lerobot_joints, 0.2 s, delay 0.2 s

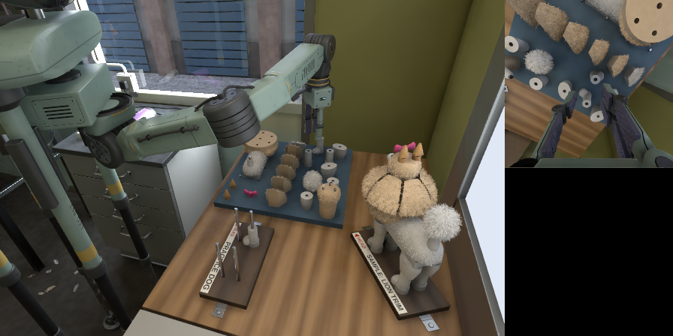R joints 34 108 -85 85 -73 96 -135, 773 99 152, 0 -1 -100, -13 99 -1, 41. Torso joints 618. Base. Camera 538 -744 631, 3 82 -57, 99 -9 -7
{"j1.pos": 34.0, "j2.pos": 107.7, "j3.pos": -85.2, "j4.pos": 85.0, "j5.pos": -73.1, "j6.pos": 96.5, "j7.pos": -135.1, "grip.pos": 34, "t1.pos": 617.9, "forward.pos": 0.0, "left.pos": 0.0, "turn_left.pos": 0.0}

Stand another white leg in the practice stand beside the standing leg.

{"j1.pos": 34.7, "j2.pos": 106.1, "j3.pos": -88.2, "j4.pos": 91.0, "j5.pos": -74.6, "j6.pos": 91.4, "j7.pos": -125.7, "grip.pos": 34, "t1.pos": 618.4, "forward.pos": 0.0, "left.pos": 0.0, "turn_left.pos": 0.0}
